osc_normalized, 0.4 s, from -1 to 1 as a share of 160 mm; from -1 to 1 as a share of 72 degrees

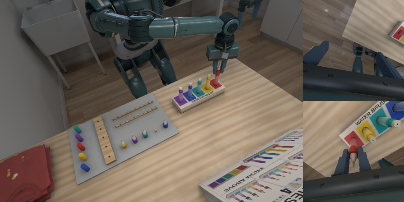R 509 50 124, 0 0 -100, -62 -78 0, 20. L 463 278 244, 0 0 -100, 0 -100 0, 110. Base. Camera 829 -492 640, -57 32 -75, 62 77 -14

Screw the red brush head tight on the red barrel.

[-0.002, 0.004, -0.003, 0.000, -0.001, -0.655, 0.75, 0.000, 0.000, 0.000, 0.000, 0.000, 0.000, -1.00, 0.000, 0.000, 0.000]
